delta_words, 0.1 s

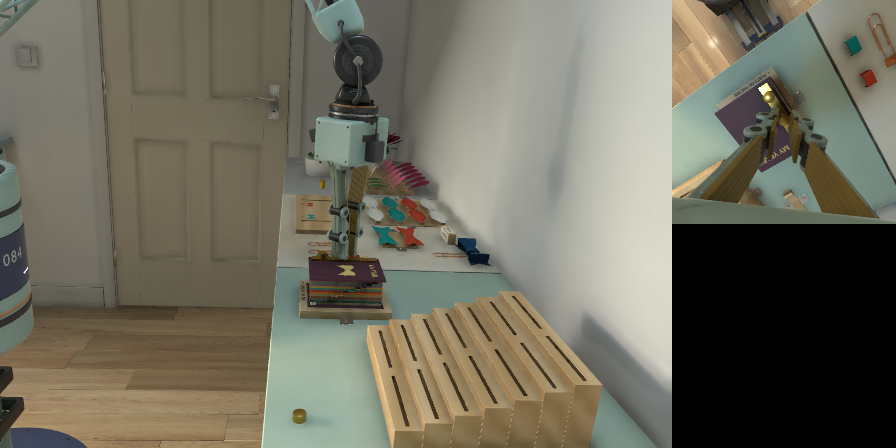R 37 364 1037, 0 100 0, 60 0 80, 16. Base. Camera 466, 2 30 95, 100 -6 0

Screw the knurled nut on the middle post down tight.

R right 0 cw 21 close 16 B500500500
